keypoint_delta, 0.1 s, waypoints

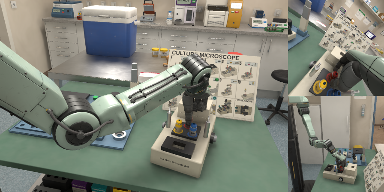R 180 441 707, 1 100 1, 41 -1 91, 15, tips 17 32 149, 24 79 150, 9 54 83, -13 50 75. Camera 561, 1 45 89, 100 -3 0

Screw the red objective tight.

R501500500503500513492500488t486510500i513491500m500500500r500500499
